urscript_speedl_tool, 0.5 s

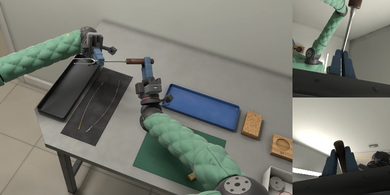R 65 767 780, -16 -49 86, -30 85 43, 18. L -89 736 740, 33 -32 -89, 8 -93 36, 4. Camera 1018, 7 78 63, 100 -9 0

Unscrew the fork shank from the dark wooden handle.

speedl(in_tool([0.000, 0.000, 0.000, 0.00, 0.00, 0.00]), a=5) # right
rq_move(255) # right
speedl(in_tool([-0.002, 0.000, 0.000, -0.03, 0.00, 0.00]), a=5) # left
rq_move(201) # left
